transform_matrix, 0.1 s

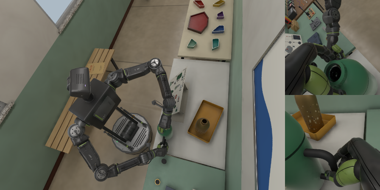R 524 41 93, -21 68 -70, 96 29 -1, 2, tips 15 34 125, 16 60 126, 6 44 74, -9 40 66, -21 39 60. L 486 131 259, 0 0 -100, -16 99 0, 76, tips 15 -2 125, 24 -92 126, 6 -92 125, -10 -40 66, -22 -39 60. Base. Camera 701 -77 1327, -40 28 -87, 83 52 -21
right matrix: -0.196 0.958 -0.211 0.524 0.670 0.287 0.685 0.041 0.716 -0.007 -0.698 0.093; gripper: 0.002; thumb: 0.015 0.034 0.125; index: 0.016 0.060 0.126; middle: 0.006 0.044 0.074; ring: -0.009 0.040 0.066; little: -0.021 0.039 0.060
left matrix: -0.988 -0.155 -0.001 0.486 -0.155 0.988 0.002 0.131 0.001 0.002 -1.000 0.259; gripper: 0.076; thumb: 0.015 -0.002 0.125; index: 0.024 -0.092 0.126; middle: 0.006 -0.092 0.125; ring: -0.010 -0.040 0.066; little: -0.022 -0.039 0.060
base: 0.000 0.000 0.000

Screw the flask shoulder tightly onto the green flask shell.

right matrix: -0.195 0.958 -0.211 0.524 0.670 0.287 0.685 0.041 0.717 -0.007 -0.697 0.093; thumb: 0.016 0.035 0.124; index: 0.015 0.060 0.126; middle: 0.006 0.044 0.073; ring: -0.009 0.040 0.065
left matrix: -0.887 -0.461 0.005 0.486 -0.461 0.887 -0.001 0.130 -0.004 -0.004 -1.000 0.260; index: 0.024 -0.092 0.125; middle: 0.007 -0.093 0.125; little: -0.021 -0.039 0.060
